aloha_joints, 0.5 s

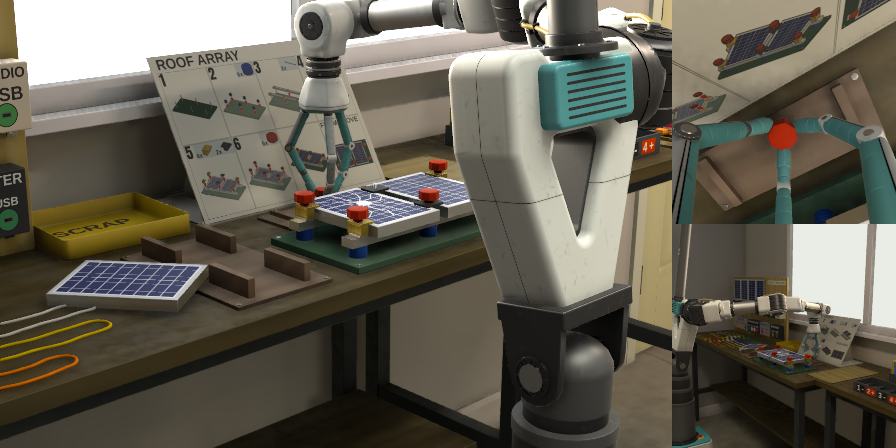R joints 108 35 -115 52 -72 81 -17, 727 -284 17, 0 0 -100, -86 -50 0, 24, tips 0 -19 198, 14 9 199, -16 9 198. Torso joints 251. Base. Camera -681 981 525, 71 -65 -29, -68 -74 0
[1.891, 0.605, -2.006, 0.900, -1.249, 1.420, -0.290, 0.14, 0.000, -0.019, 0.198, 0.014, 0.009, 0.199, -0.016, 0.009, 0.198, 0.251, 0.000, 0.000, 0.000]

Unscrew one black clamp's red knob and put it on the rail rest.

[1.878, 0.606, -2.005, 0.898, -1.252, 1.407, -0.292, 0.16, 0.000, -0.021, 0.198, 0.016, 0.010, 0.199, -0.017, 0.010, 0.198, 0.251, 0.000, 0.000, 0.000]
